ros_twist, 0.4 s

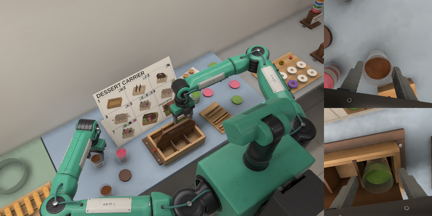R 492 -37 81, -16 1 -99, 1 -100 -1, 74. L 551 411 74, -9 9 -99, 70 71 0, 53. Base. Camera -158 456 1280, 52 -30 -80, -53 -84 -3

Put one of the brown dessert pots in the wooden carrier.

right_twist: {linear: {x: 0.032, y: -0.006, z: 0.079}, angular: {x: 0.00, y: 0.00, z: 0.00}}
right_gripper: {position: 0.074}
left_twist: {linear: {x: -0.005, y: -0.027, z: 0.163}, angular: {x: -0.01, y: 0.00, z: 0.07}}
left_gripper: {position: 0.048}
cmd_vel: {linear: {x: 0.000, y: 0.000}, angular: {z: 0.000}}
